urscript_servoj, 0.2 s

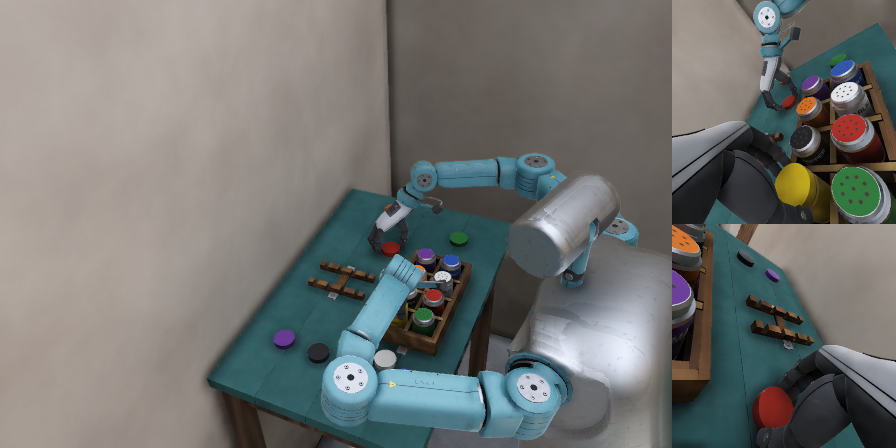R joints 102 42 -88 75 104 -55 -26, 650 -198 866, 0 0 -100, 59 81 0, 45, tips 15 17 124, 21 77 126, 4 76 125. L joints 114 38 -88 122 74 -64 48, 486 44 941, 0 -2 -100, -74 67 -1, 49, tips 16 -14 125, 21 -79 126, 4 -77 125. Torso joints 178. Base. Camera -55 914 2004, 49 -61 -62, -82 -57 -8
servoj([1.7800, 0.7358, -1.5432, 1.3172, 1.8067, -0.9597, -0.4478]) # right
rq_move(136) # right
set_thumb([0.015, 0.017, 0.124]) # right
set_index([0.021, 0.077, 0.126]) # right
set_middle([0.004, 0.076, 0.125]) # right
servoj([1.9890, 0.6628, -1.5397, 2.1208, 1.2961, -1.1245, 0.8315]) # left
rq_move(124) # left
set_thumb([0.016, -0.014, 0.125]) # left
set_index([0.021, -0.079, 0.126]) # left
set_middle([0.004, -0.077, 0.125]) # left
set_torso([0.178])
set_base([0.000, 0.000, 0.0000])

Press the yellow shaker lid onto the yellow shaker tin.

servoj([1.7790, 0.7356, -1.5431, 1.3158, 1.8073, -0.9591, -0.4494]) # right
rq_move(176) # right
set_thumb([0.016, 0.030, 0.122]) # right
set_index([0.021, 0.067, 0.124]) # right
set_middle([0.004, 0.071, 0.124]) # right
servoj([2.0111, 0.6421, -1.5163, 2.0901, 1.3185, -1.1357, 0.8186]) # left
rq_move(118) # left
set_thumb([0.016, -0.013, 0.125]) # left
set_index([0.021, -0.080, 0.126]) # left
set_middle([0.004, -0.079, 0.125]) # left
